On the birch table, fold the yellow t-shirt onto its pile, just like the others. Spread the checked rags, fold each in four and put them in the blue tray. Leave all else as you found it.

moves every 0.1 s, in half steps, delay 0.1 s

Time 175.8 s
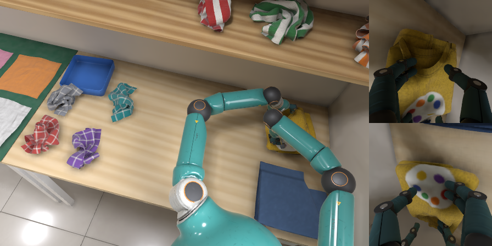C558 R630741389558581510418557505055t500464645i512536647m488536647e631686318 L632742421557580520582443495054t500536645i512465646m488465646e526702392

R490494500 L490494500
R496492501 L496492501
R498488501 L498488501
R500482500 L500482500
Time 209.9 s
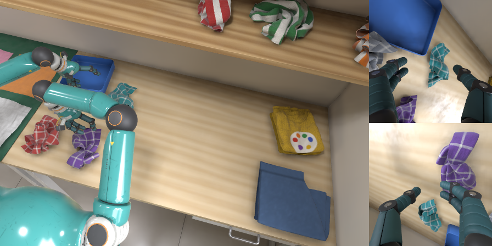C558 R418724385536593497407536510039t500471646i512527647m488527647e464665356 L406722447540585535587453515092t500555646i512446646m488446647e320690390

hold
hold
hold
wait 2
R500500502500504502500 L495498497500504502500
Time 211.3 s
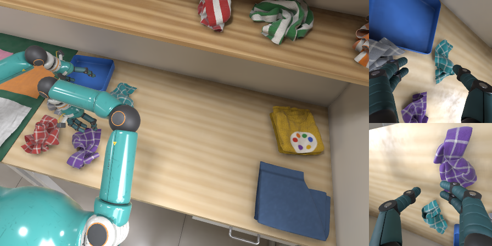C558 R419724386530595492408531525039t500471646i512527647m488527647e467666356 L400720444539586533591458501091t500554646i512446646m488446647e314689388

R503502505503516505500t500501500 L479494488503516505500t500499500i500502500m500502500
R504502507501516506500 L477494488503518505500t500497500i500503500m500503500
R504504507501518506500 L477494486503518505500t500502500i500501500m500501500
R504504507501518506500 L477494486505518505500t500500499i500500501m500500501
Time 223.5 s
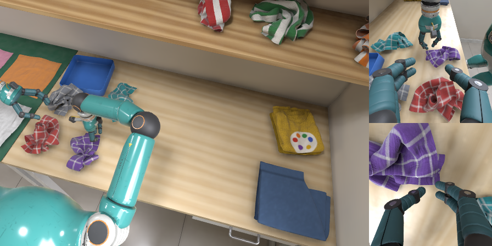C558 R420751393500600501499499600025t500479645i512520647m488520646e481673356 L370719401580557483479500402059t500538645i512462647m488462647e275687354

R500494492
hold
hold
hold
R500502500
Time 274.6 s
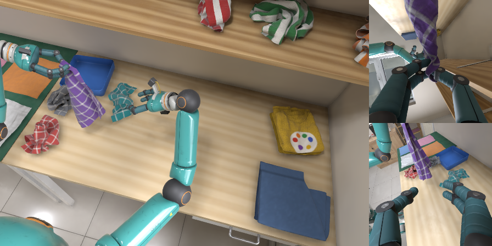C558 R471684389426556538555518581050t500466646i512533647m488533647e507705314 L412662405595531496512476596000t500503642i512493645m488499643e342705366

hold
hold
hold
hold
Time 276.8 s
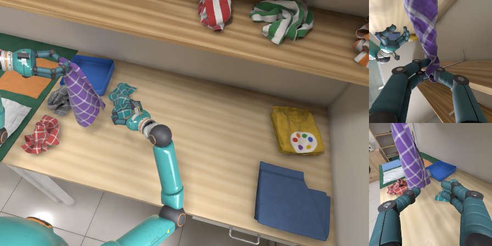C558 R453701391436533570575505566040t500472645i512528646m488529647e503737300 L412660406590531531477475594000t500503642i512493645m488499643e340710365

R467532503515514507500t500501500 L500496500500480500500
R469530502515514506500t500500501i500499500 L503496501500480500500
R471528502515514506500t500501500i500499500 L503496501500482500500
R473526503512512504500i500499500m500499500 L502496499500484500500
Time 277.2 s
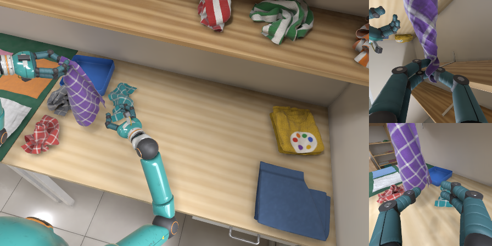C558 R447707392442523578581502559039t500472646i512528646m488528646e498746296 L412659406585531542465475590000t500503642i512493645m488499643e340710365

R475524502510510505500i500500501m500500501 L500496500499486498500
R480520503508510504500i500499500m500499500 L500496500500488500500e510500499
R485516501507508502500 L501500502500492500500
R492508501 L501498502500496500500
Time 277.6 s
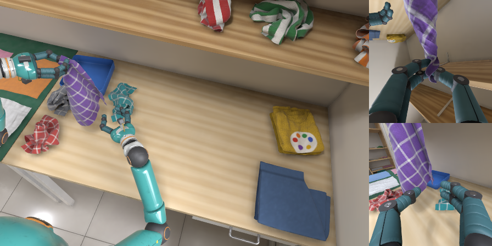C558 R442712393448515584585500552038t500472645i512527647m488527647e490755291 L412658407581531550456475586000t500503641i512493645m488499643e341710365

Rm500499500
R498498501501500502500
R500500500
hold
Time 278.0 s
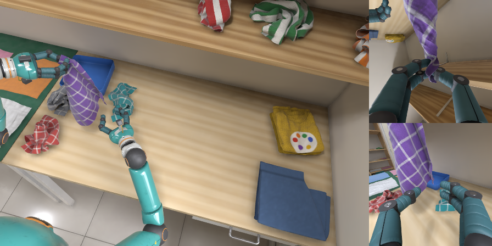C558 R441712393448514584585500552038t500472645i512527646m488527647e489756291 L412658407580531551455475586000t500503641i512493645m488499643e341710365

hold
hold
hold
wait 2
R495500510
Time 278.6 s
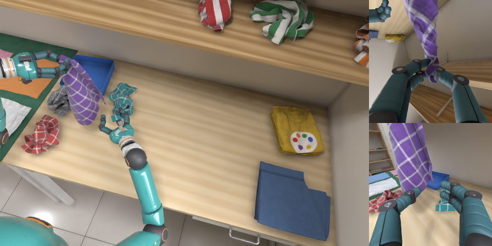C558 R441712393448514584585500552038t500472645i512527646m488526647e489756291 L412658407580531551455475586000t500503641i512493645m488499643e341710365

R491500522
R485502531
R483504536
R480504541
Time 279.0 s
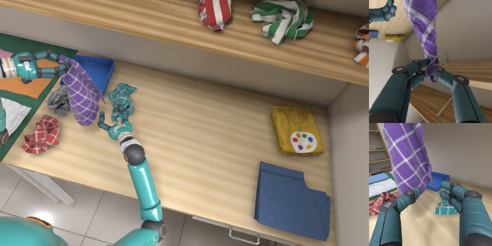C558 R438713399448514584585500552038t500472645i512527646m488526647e486754295 L412658407580531551455475586000t500503641i512493645m488499643e341710365

R480504541
R478504541
R478506539
R479506537
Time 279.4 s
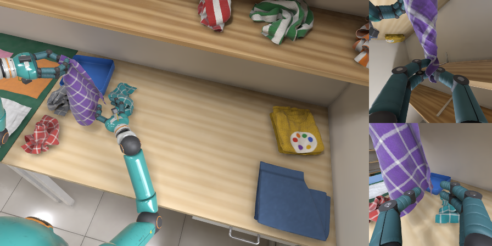C558 R434713408448514584585500552038t500472645i512527646m488526647e482752301 L412658407580531551455475586000t500503641i512493645m488499643e341710365

R480506533
R482506527
R488504519
R493502509
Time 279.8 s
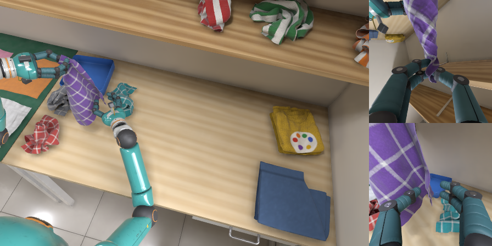C558 R430715414448514584585500552038t500472645i512527646m488526647e478751305 L412658407580531551455475586000t500503641i512493645m488499643e341710365

R497500503
hold
Rt500503500i500496500m500497500
Rt500505499m500496499
Rt500503500i500497500m500497500
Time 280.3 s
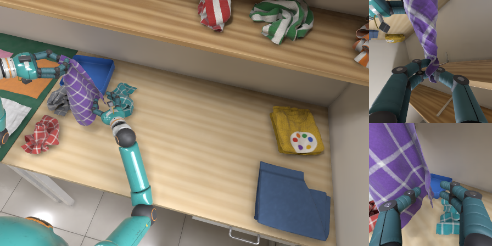C558 R430715414448514584585500552035t500474645i512525646m488525647e478750306 L412658407580531551455475586000t500503641i512493645m488499643e341710365

Rt500505499i500496499m500496499
Rt500511497i500492498m500491498
Rt500501500i500499500m500499500
Rt500506498i500495499m500495499
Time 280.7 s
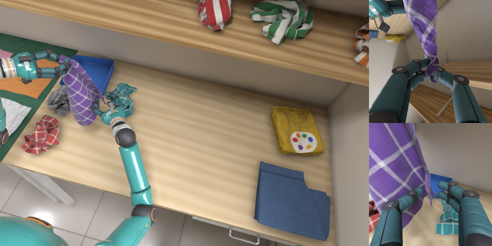C558 R430715414448514584585500552020t500482644i512519645m488519645e478750306 L412658407580531551455475586000t500503641i512493645m488499643e341710365

Rt500496502i500503501m500503501
Rt500500502i500498501m500499501
Rt500499501i500500501m500500501
Rt500508497i500493498m500493498
Rt500503500i500499500m500499500
Rt500507498i500495499m500495499
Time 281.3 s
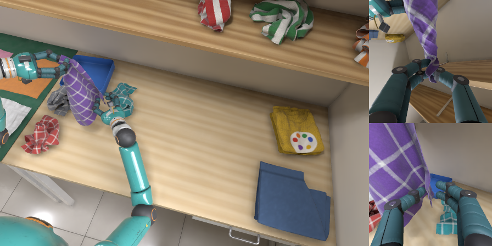C558 R430715414448514585585500552015t500484644i512516645m488516645e478750306 L412658407580531551455475586000t500503641i512493645m488499643e341710365

Rt500498501i500501501m500502501
Rt500507498i500494499m500494499
Rt500498502i500499501m500499501
Rt500503499i500497499m500497499
Rt500497502i500502501m500502501
Rt500500501i500498501m500498501
Rt500502500i500498500m500499500
Rt500501500i500498500m500498500
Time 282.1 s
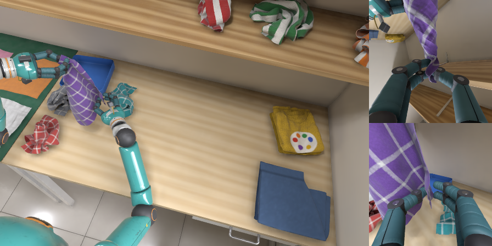C558 R430715414448514585585500552008t500487645i512512646m488512646e478750306 L412658407580531551455475586000t500503641i512493645m488499643e341710365

Rt500505499i500496499m500496499
Rt500510496i500492497m500492497
Rt500503501i500496501m500497501
Rt500501502m500498501
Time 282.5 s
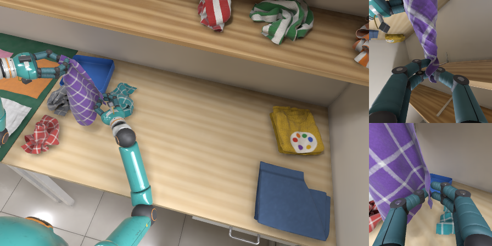C558 R430715414448514585585500552000t500493644i512508645m488508645e478750306 L412658407580531551455475586000t500503641i512493645m488499643e341710365

Rt500496502i500497501m500498501
Ri500495500m500496500
Ri500494500m500495500
Ri500495500m500495500
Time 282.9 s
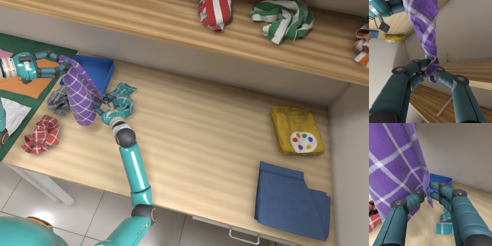C558 R430715414448514585585500552000t500489646i512504647m488505647e478750306 L412658407580531551455475586000t500503641i512493645m488499643e341710365

Rm500495500
Rt500510496i500493496m500494497
Rt500522489i500485491m500486492
Rt500531482i500477486m500479487
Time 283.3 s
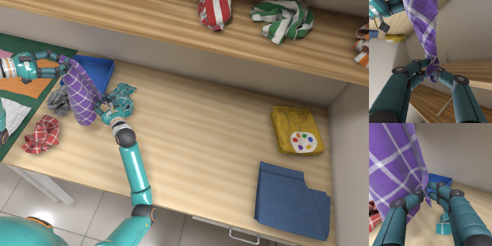C558 R430715414448514585585500552000t500490645i512502646m488502646e478750306 L412658407580531551455475586000t500503641i512493645m488499643e341710365

Rt500530481m500479487
Rt500528482
hold
hold
